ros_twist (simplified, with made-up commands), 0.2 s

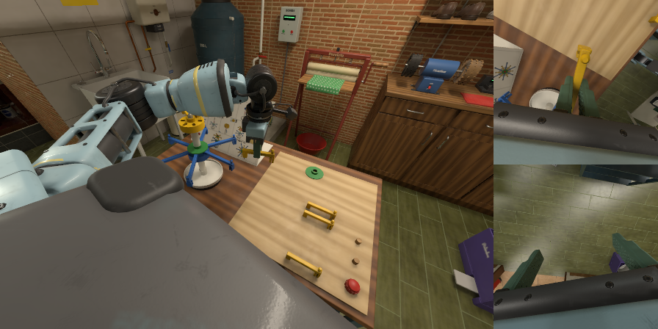R 366 -403 1198, 1 1 -100, 86 51 1, 110. L 467 300 1063, 0 -1 -100, -91 -42 0, 11. Base. Head 39 44. Camera 107 52 1424, 56 46 -69, 63 -78 0

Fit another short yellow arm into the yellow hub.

right_twist: {linear: {x: 0.000, y: 0.000, z: 0.000}, angular: {x: 0.00, y: 0.00, z: 0.00}}
right_gripper: {position: 0.110}
left_twist: {linear: {x: -0.006, y: 0.206, z: 0.115}, angular: {x: -0.02, y: -0.02, z: 0.23}}
left_gripper: {position: 0.000}
cmd_vel: {linear: {x: 0.000, y: 0.000}, angular: {z: 0.00}}
head: {pan: 0.00, tilt: 0.00}
